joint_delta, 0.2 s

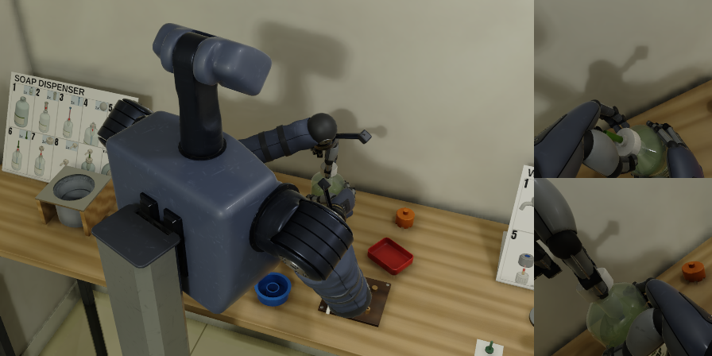R joints 27 -2 -54 56 -48 -15 148, 604 142 944, 31 85 -42, 94 -34 0, 87, tips 15 -3 124, 21 103 125, 4 96 126, -13 98 122, -27 94 108. L joints 37 14 -42 89 -1 -96 67, 603 136 1035, 0 0 -100, -85 -53 0, 39, tips 15 -19 125, 24 -73 126, 7 -73 126, -10 -40 65, -21 -39 59. Torso joints 896. Base. Camera -577 -716 2201, 57 52 -64, 67 -74 -1

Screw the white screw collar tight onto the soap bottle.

R503500496499507497497485t502534499i500487503m500488499r500496500l500501499 L498520495515528530462485t501489497i499503499m500503498r500500498l500500498 B500500500
